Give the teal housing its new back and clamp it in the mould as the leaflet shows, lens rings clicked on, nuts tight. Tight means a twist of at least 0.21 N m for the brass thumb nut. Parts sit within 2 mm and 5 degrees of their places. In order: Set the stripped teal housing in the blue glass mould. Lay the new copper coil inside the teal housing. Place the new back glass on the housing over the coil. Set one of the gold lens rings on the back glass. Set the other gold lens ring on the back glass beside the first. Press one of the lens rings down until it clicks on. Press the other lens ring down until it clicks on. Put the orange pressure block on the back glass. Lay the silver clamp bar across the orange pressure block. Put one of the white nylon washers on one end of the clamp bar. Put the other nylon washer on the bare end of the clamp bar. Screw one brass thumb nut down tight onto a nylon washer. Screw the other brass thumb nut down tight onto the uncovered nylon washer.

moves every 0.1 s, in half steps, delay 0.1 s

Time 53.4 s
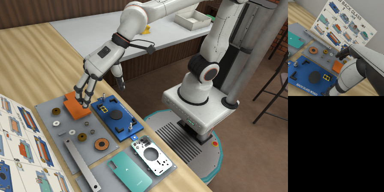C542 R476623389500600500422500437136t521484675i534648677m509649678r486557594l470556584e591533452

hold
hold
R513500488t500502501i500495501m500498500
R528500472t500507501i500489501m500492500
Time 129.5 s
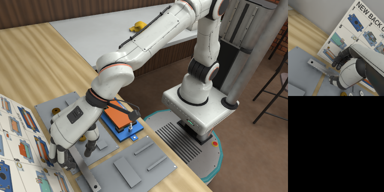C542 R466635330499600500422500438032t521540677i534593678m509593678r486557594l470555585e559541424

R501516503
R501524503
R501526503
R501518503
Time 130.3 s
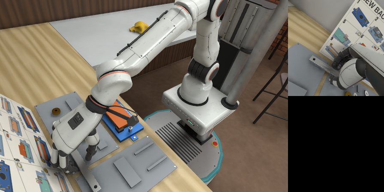C542 R466641331501600500422500437032t521540677i534593678m509593678r486557594l470555585e558542423

hold
Rt500504499i500498500m500498500
Rt500506499i500496500m500496500
Rt500505500i500496500m500496500
Rt500503500i500495500m500496500
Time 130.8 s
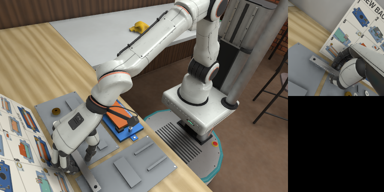C542 R466641331501600500422500437025t522544676i534591678m509590678r486557594l470555585e558542423

Rt500503500i500495500m500496500
Rt500504500i500495500m500496500
Rt500499500i499500500m500495500
Rt500502499i499499499m500499499r500500499l500500499
Rt500506498i499497499m500499499r500501496l500501497
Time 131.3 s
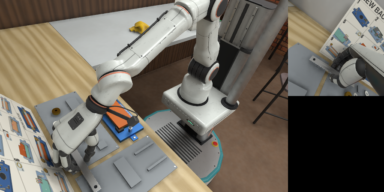C542 R466641331501600500422500437020t522545677i533587678m509586678r486557594l470555585e558542423

Rt501511497i500495499m500498498r500500496l501501496
Ri500496499r500500496l502501496
Ri500495499m500496499r500500496l501501496
Rr500500496
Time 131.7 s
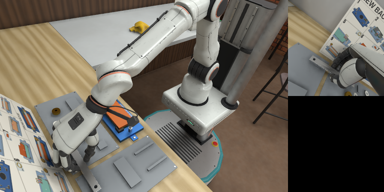C542 R466641331501600500422500437018t522547676i534586678m509586677r486557589l470556580e558542423

Rr500501496l500501497
Rr500501496l500501497
R501496503
R501490503i499495498r500501496l500501497
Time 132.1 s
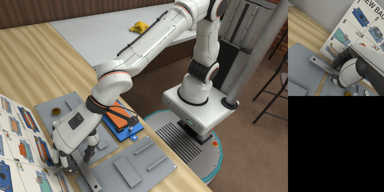C542 R466641331501600500422500437018t522547676i534586678m509586678r486558584l469558576e558542423

R499482502
R499468502r500501497l500501497
R502456505
R510446523m499496498r499502498
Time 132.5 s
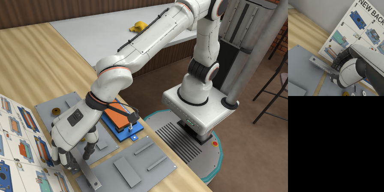C542 R466637331501600500422500437018t522547676i534585678m509586678r486559581l469559573e559541424

R519444546
R528458571
R536476589
R542488596
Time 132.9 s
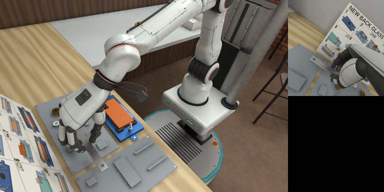C542 R471627342500600499422499437018t522547676i534585678m509586678r485560580l469559572e566537432

R541494598
R541498598
R541498598
R541500598
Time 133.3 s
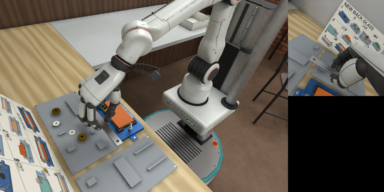C542 R480626363500600499422499437018t522547676i534585678m509586678r485560579l469559572e580533446

R537500592
R531502574
R523504556
R514508536
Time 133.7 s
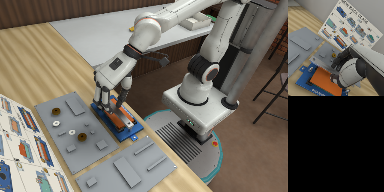C542 R486626379500600498422499437018t522547676i534585678m509586678r485560579l469559572e594534455

R507510520
R503508510
R500502504
hold
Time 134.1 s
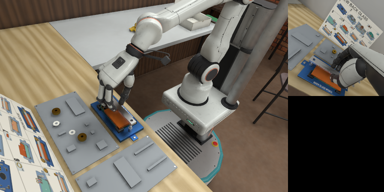C542 R489628384500600499422500437018t522547676i534585678m509586678r485560579l469559572e598534456

hold
hold
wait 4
R500502500502502501500
R501508498
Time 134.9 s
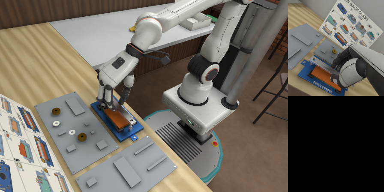C542 R488628384501600500422500437018t522547676i534585678m509586678r485560579l469559572e597534456

R501516498502502501500
R499520502
R501524503
R501524503
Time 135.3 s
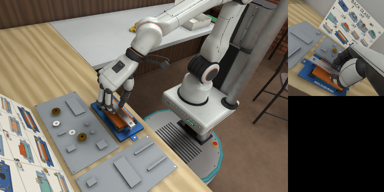C542 R488632384500600501421501438018t522547676i534585678m509586678r485560579l469559572e596534456

R500516500
R500508500
hold
hold
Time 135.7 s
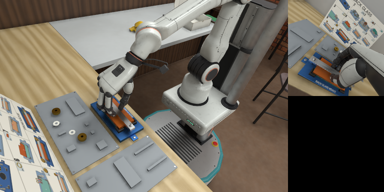C542 R488636384500600501421501438018t522547676i534585678m509586677r485560579l469559572e595534455

Rt501507499i499496499m500497499
Rt500502500i500499500m500499500
Rt500499500i500501500m500501500
R499498502i500501500m500501500
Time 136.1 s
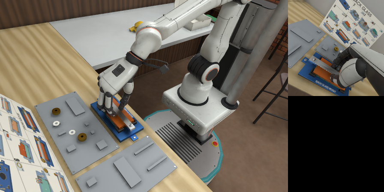C542 R488635384500600501421501438019t522546677i534586678m509586678r485560579l469559572e595534455

R499494502t500498500i500502500m500502500
R500488500t500498500i500503500m500503500
R500472500i500503500r500499501l500499501
R500458500i500503500m500502500r500500505l501498505
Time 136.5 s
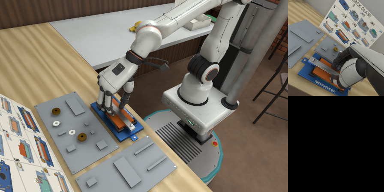C542 R489634384500600501421501438024t521544676i534588678m509589678r485560580l469559572e595534455

R500456500t500499500r500498505l501498504
R500464500t500499500m500501500r500498510l501498508
R499480502l500499505
Rr500499506l500500504
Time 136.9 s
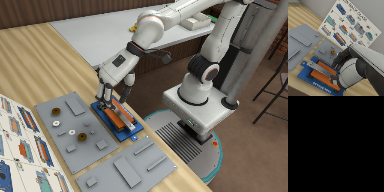C542 R488625384500600501421500438027t521543676i534591678m509591678r486557588l469556579e598534457

Rr500500503l501500502
R500500500r500500503l501500502
Rt500499500i500501500r500500502l501500502
Rt500493502i499509503m500495497
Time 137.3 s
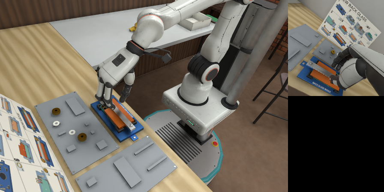C542 R488625384500600501421501438027t521542676i534591678m509591678r486557593l469556583e598534457

Rt500476503i497526504m498479480
Rt500460502i495543501m499471455
Rt501456498i493544496m500481443l500499501
Rt501469497i493531495m501496455
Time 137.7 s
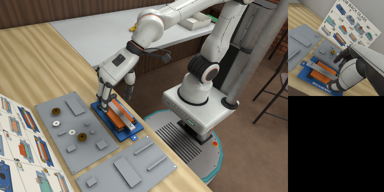C542 R488625384500600501421501438063t521511680i530627681m507564642r486557594l470556584e598534457

Rt500481496i493514496m501500476
Rm501499490
Rl501500500
hold
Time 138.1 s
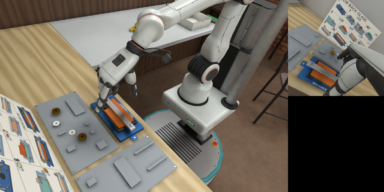C542 R488625384500600501421501438097t521485675i522646677m509562607r486557594l469555584e598534457

Rt500505501i499498500m500500499
R494500498500496500500t500511502i499493501
R484500492499494502500t500515501i500489500
R478500489497492501500t500513500i500493499
